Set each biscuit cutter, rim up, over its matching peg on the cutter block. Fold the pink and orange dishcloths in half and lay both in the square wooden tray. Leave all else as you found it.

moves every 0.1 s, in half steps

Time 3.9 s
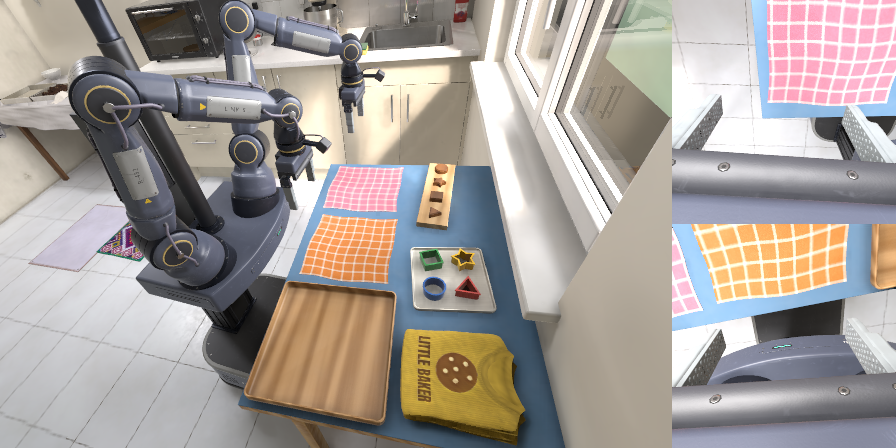C543 R463630417500600500468500405110e402541378 L503631506500600500468500405110e429545501

R498498499 L498498499
R498494499 L498494499
R496482499e500482500 L496480499e500482500
R496466499e500464500 L496464499e500464500
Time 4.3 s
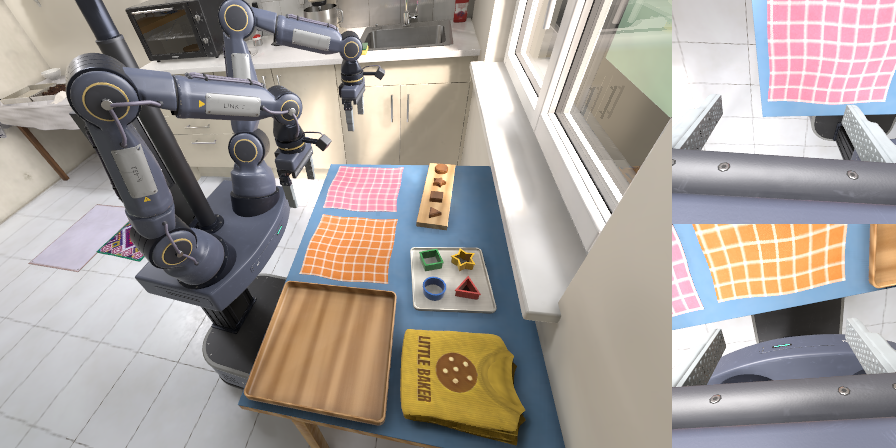C543 R463628417500600500468500405110e402540378 L503628507500600500468500405110e429544501

R496452499e498454499 L496450499e498454499
R498444499e497456497 L496444499e496456501
R498448499e499456497 L499448497e497456501
R496454499e500456500 L498454499e500458500
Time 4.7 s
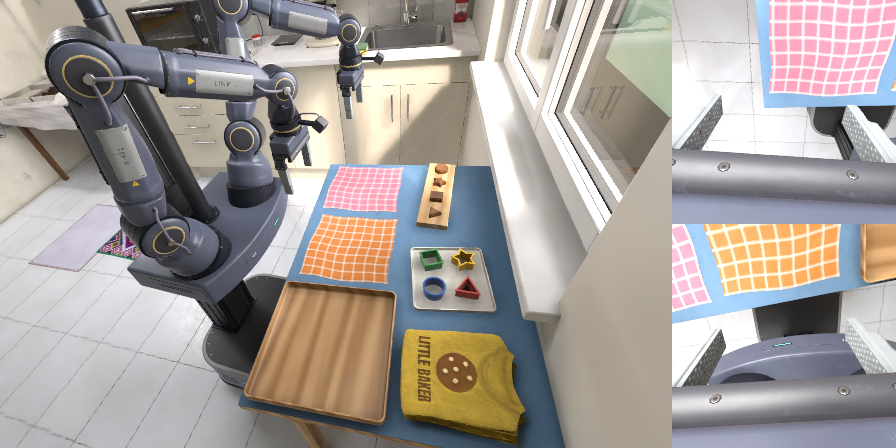C543 R463617417500600500468500405110e402530378 L503617506500600500468500405110e429534501

R498458499e500458500 L498458499e500458500
R498458499e500458500 L498456499e500458500
R497464497e501458503 L496462499e502458501
R497474497e503462503 L496474499e504462499
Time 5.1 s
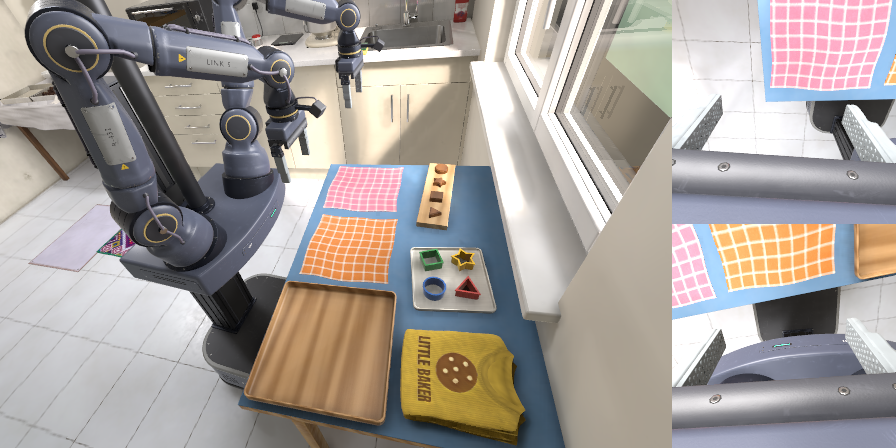C543 R463609416500600500468500405110e402521378 L503609507500600500468500405110e429525501

L498488499
hold
hold
hold
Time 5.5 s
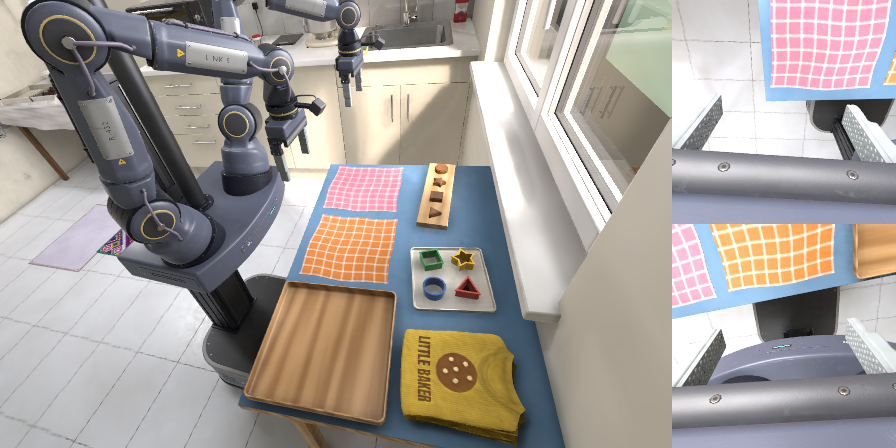C543 R464608416500600500468500405110e403519378 L503608507500600500468500405110e430522501

hold
B502499498
B509495486
B520488468
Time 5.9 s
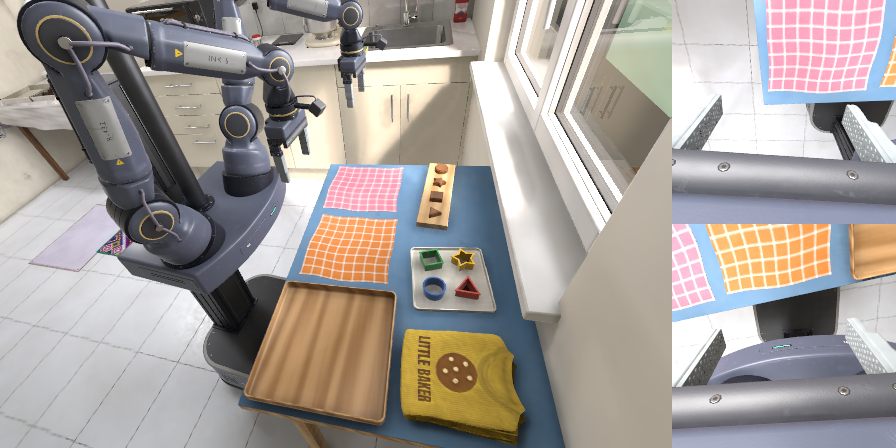C543 R464608413500600500465500406110e403519377 L506608502500600500465500406110e432522499

L501498492 B530482453
B535479447
B533481450
B525486462
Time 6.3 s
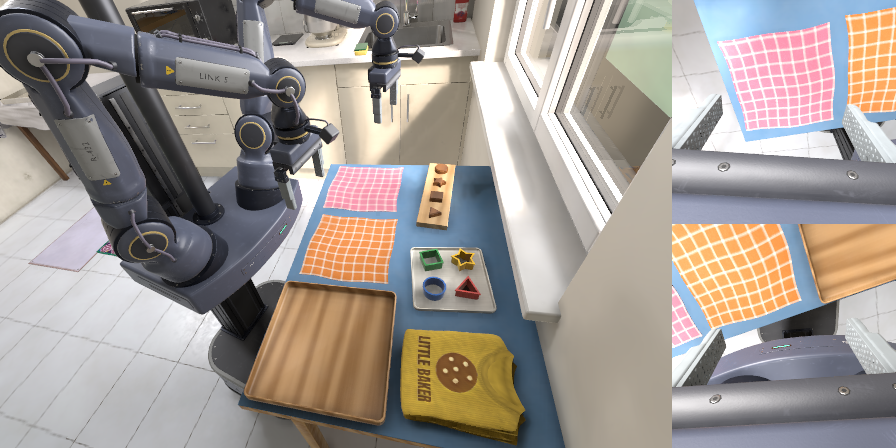C543 R472608388500600500452500412110e405519363 L526608470500600500452500412110e451522480

B513493480
hold
hold
hold
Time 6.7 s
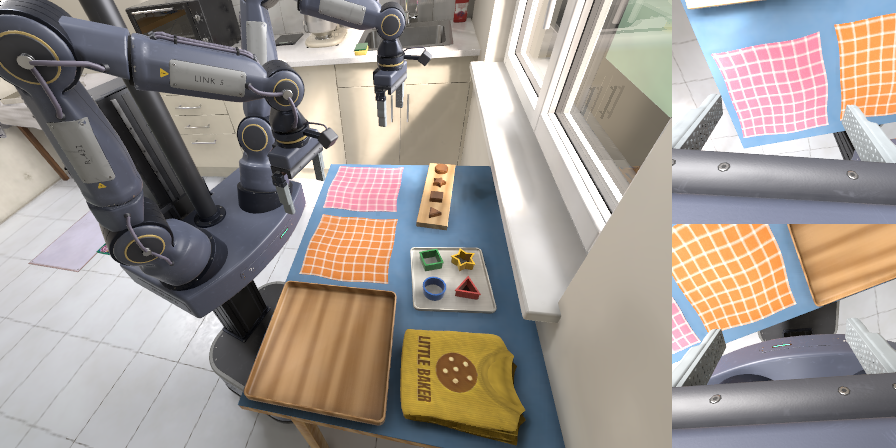C543 R472608386500600500450500413110e404519359 L528608467500600500450500413110e454522475

hold
hold
hold
hold
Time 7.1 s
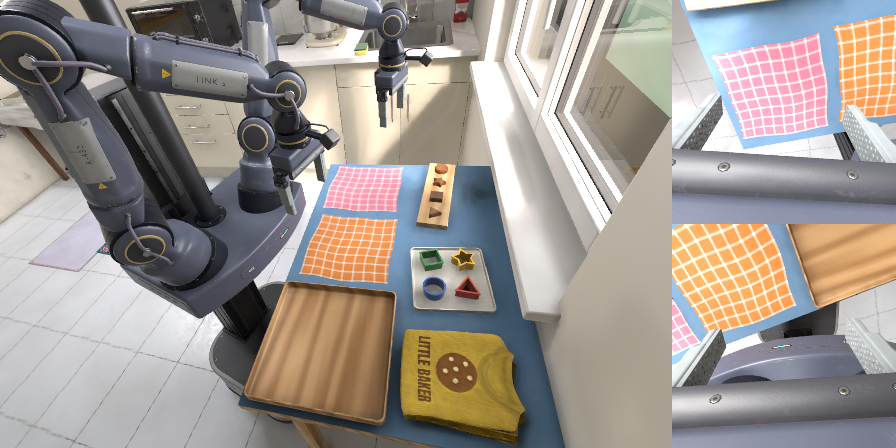C543 R472608385500600500450500413110e405519359 L528608466500600500450500413110e455522475

R488500481500494500500 L500510481500496500462
R477502458500488500500 L505524462500490500500
R467504433500482500500 L510538438500484500500
R458504417500476500500 L513548422500480500500
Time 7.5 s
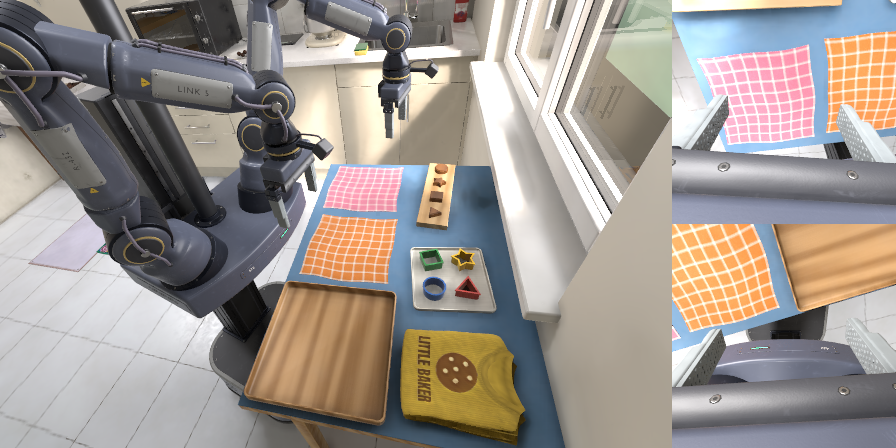C543 R467609375500600500460500409110e401518354 L530615457499600500458500409091e460523473

R454504411500474500500 L513552416501480498500
R452504408500474500500 L513554416501480498500
R451504406500474500500 L514556414498478499500
R452504408500474500500 L516556414498478499500
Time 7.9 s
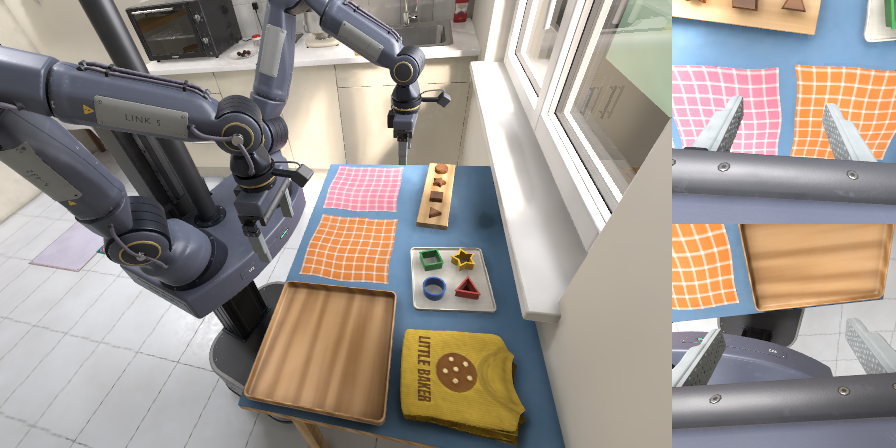C543 R458610356500600501478501402110e389519344 L534627439499600500473500404072e472526468

R452506408498474499500 L516556414498478499500
R453506406498472499500 L516556414501478498500
R453504406499472502500 L516554414501478498500
R454504409499474502500 L515554416498478499500
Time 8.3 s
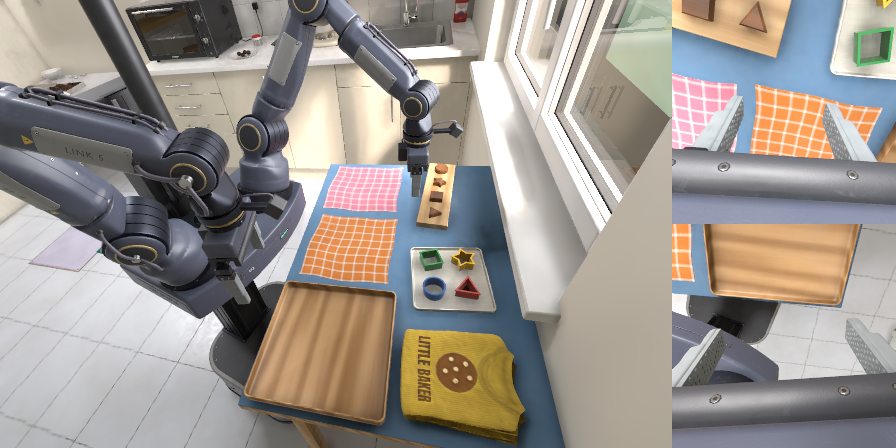C543 R448612335500600501498501400110e377521338 L538639420500600501489501401072e485532457

R454504409498474499500 L515554416498478499500
R454504411498474499500 L515554418500480500500
R454504411497474501500 L515556416499480497500
R457504414499476502500 L517558419499478497500
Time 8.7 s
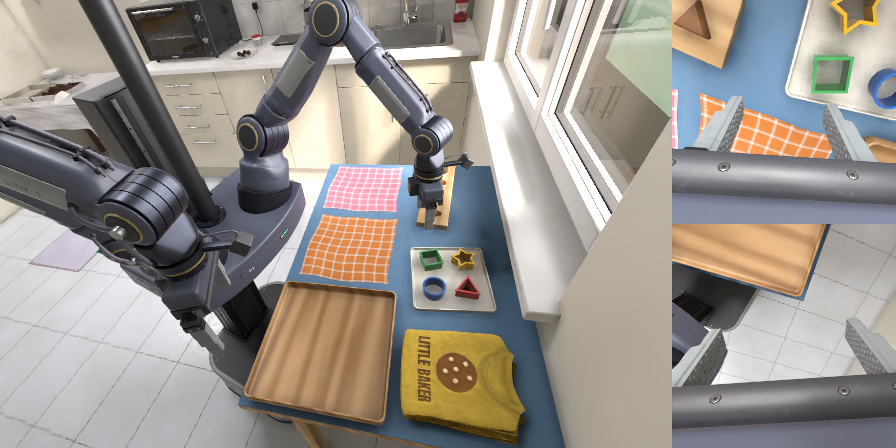C543 R438613316500600500518500402110e370523337 L541652402500600500505500400072e496540442

R466504435500480500500 L514562426498480499500
R476502455498486499500 L510566436500484500500
R487500478 L508558460500490500500
L504546482
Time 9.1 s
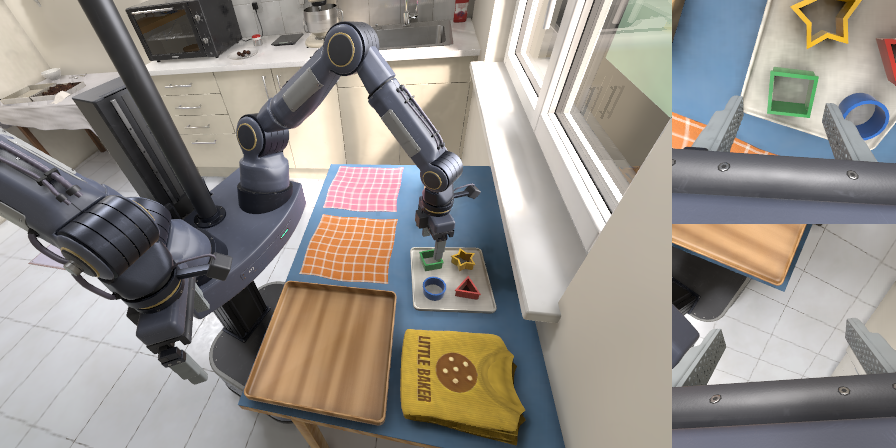C543 R434613308500600500526500403110e369523338 L544665390499600501515501401072e502551429

L501526498
hold
hold
R499500502500498500500
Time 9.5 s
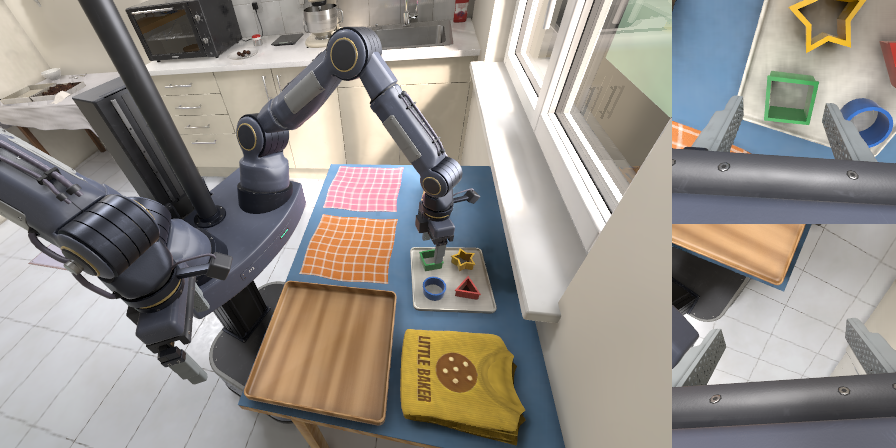C543 R434613308500600500526500403110e369523338 L544667390499600500515500401072e504553428

hold
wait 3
R497496501
L497498501
hold
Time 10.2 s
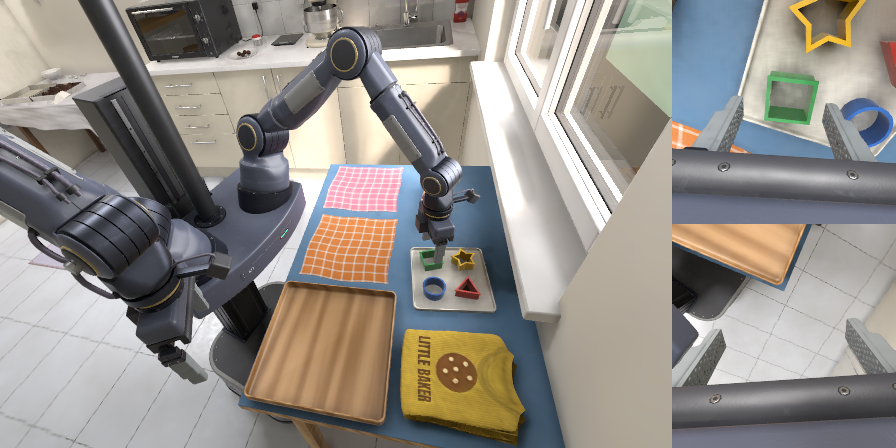C543 R434613308500600500527500404110e369523338 L544667390499600500515500401072e504553428

hold
L499498502
hold
L499508497500500500497
L496526492500504500497
L497538490500506500500
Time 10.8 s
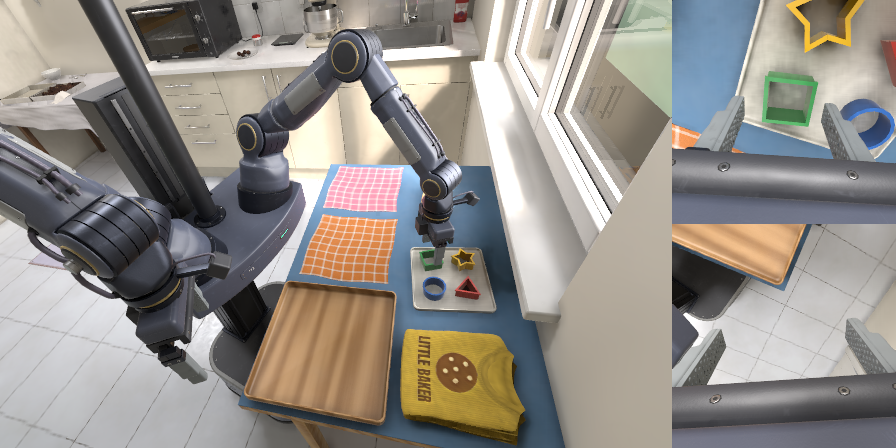C543 R434613308500600500527500404110e369523338 L543669389499600500514500401069e504554427

L498538495
L498526499
L499512502
hold
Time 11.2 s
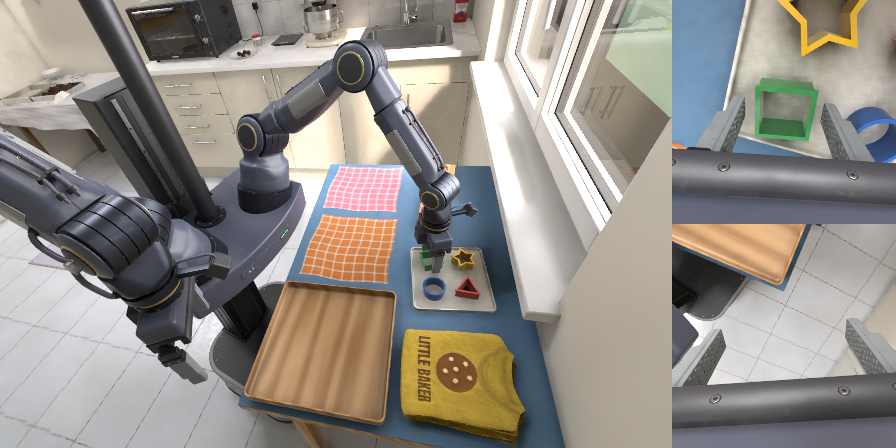C543 R434613308500600500527500404110e369523338 L543675388499600500512500401069e506558425

hold
hold
L499498502498500499460
L499498502498500499460
L497498501500500500460
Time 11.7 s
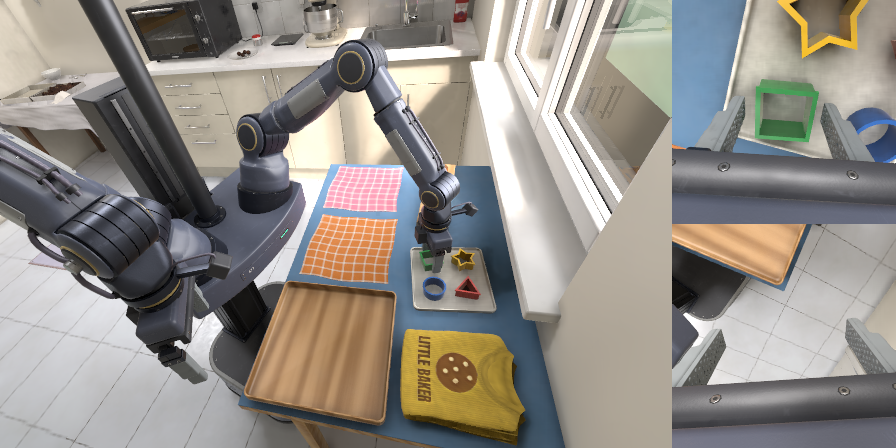C543 R434613308500600500527500404110e369523338 L543675389500600500512500401068e506558425

hold
L499498502500500500460
L499500502500500500460
L500500500501500498490
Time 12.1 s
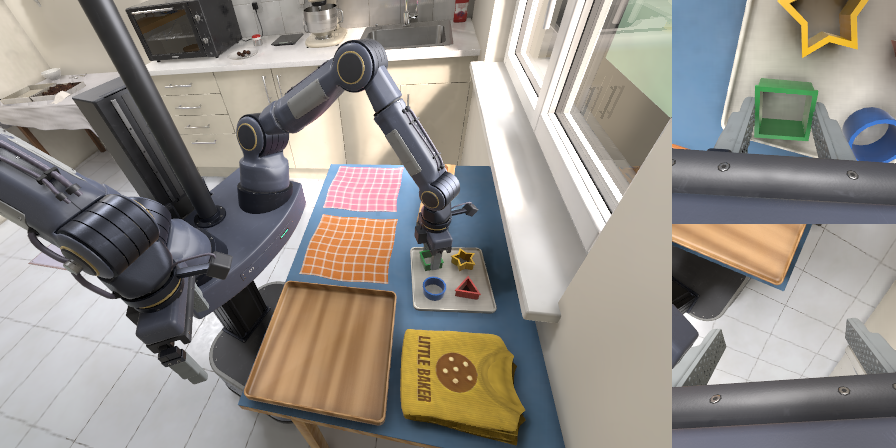C543 R434613308500600500527500404110e369523338 L543675389500600500512500401048e506558425

L498500499501500498490
L497488501500500500490
L497466501
R499498504 L500444506500502500500
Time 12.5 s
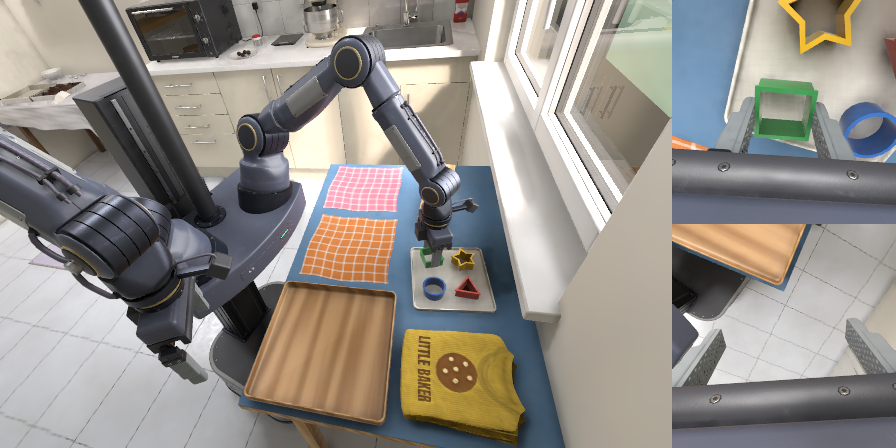C543 R434613308500600500527500404110e369523338 L543671388500600500512500401048e505556426

L503428516500504500500
L509434539500510500500
L519460571500516500500
L525482594500522500500
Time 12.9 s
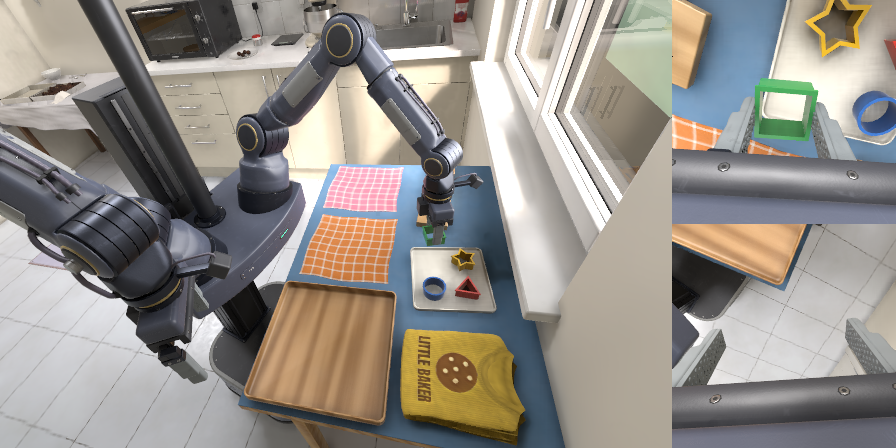C543 R434613308500600500527500404110e369523338 L546660399500600500503500400048e502548434

L527494601499524502500
L527498601500524500500
L528500606502524501500e506504570
L527500601502524501500e506506566
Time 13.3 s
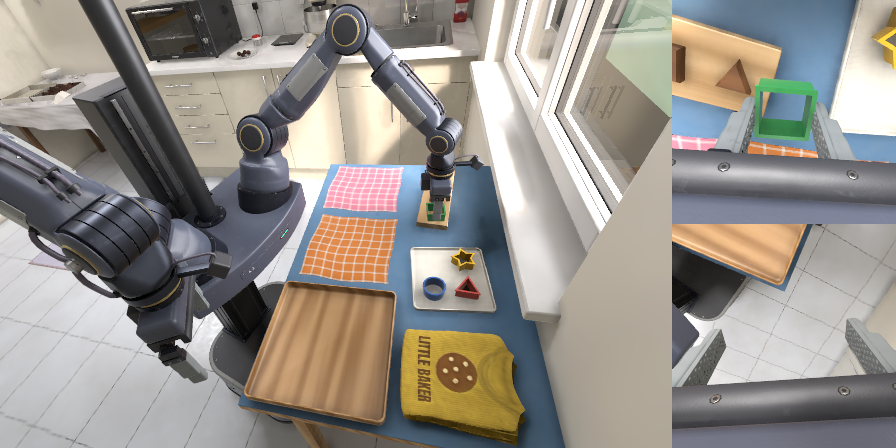C543 R434613308500600500527500404110e369523338 L552660421499600500485500401048e503547449

L529498602500524500500
L527500601500522500500
L525504601500520500500
L523506585501514498500
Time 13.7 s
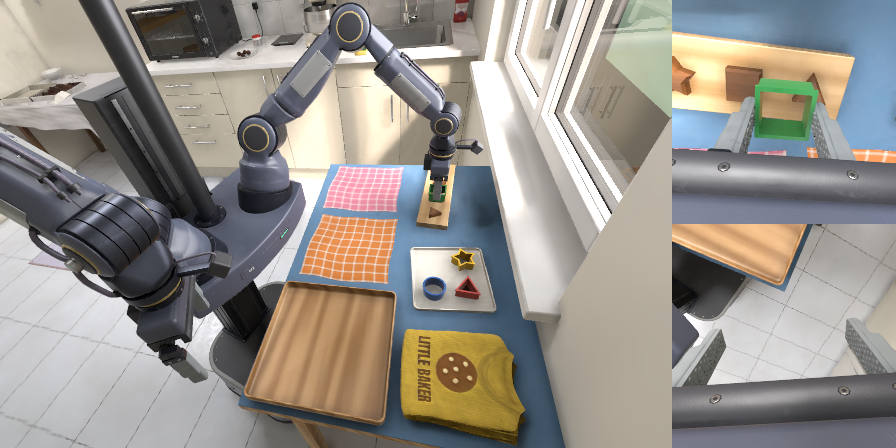C543 R434613308500600500527500404110e369523338 L558660442499600500470500405048e504549461

L517508566
L508506537500502500500
L503502516
hold
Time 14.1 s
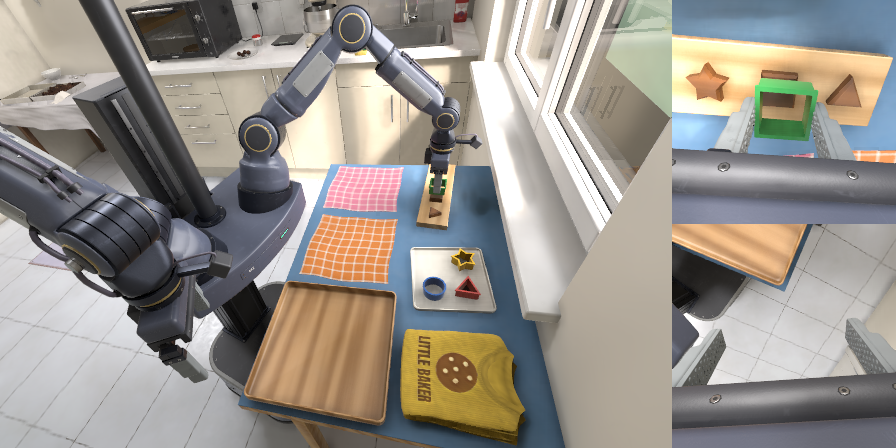C543 R434613308500600500527500404110e369523338 L560661449500600500468500405048e504551466

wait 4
L498498499
hold
hold
hold
L498514506
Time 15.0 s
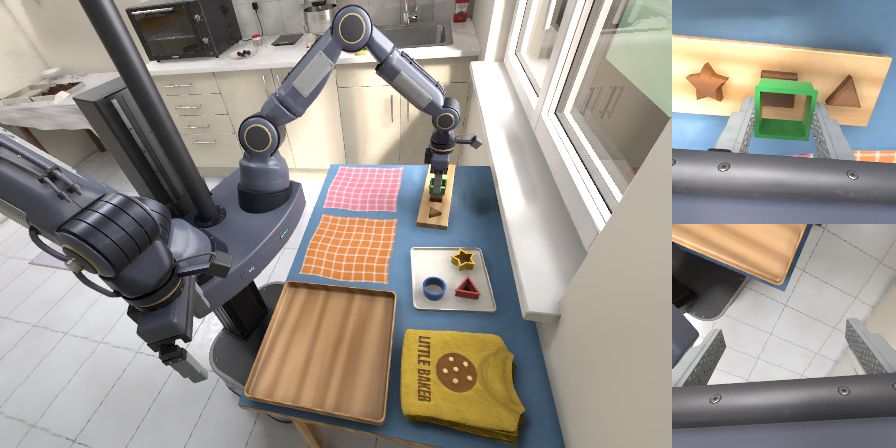C543 R434613308500600500527500404110e369523338 L560662449500600500468500405048e504551466

L500530511
L500534511
L499528504
L497524501
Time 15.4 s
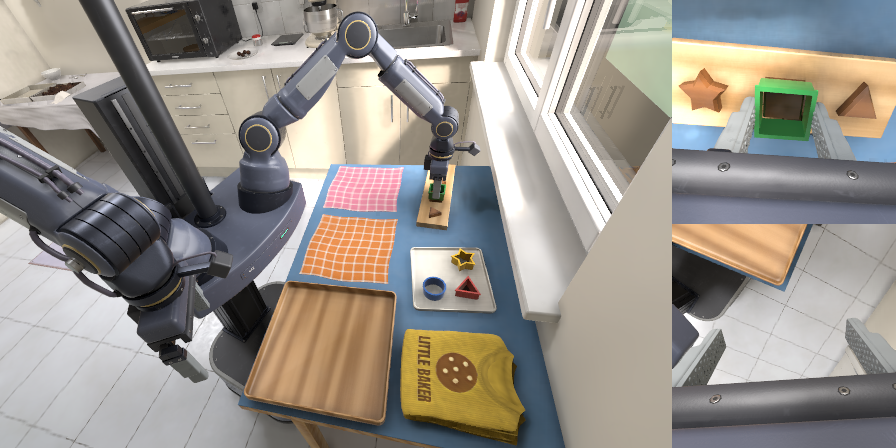C543 R434613308500600500527500404110e369523338 L561669450499600500468500405048e507555466

L497522501
L500512500
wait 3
L497500501500500500515
hold
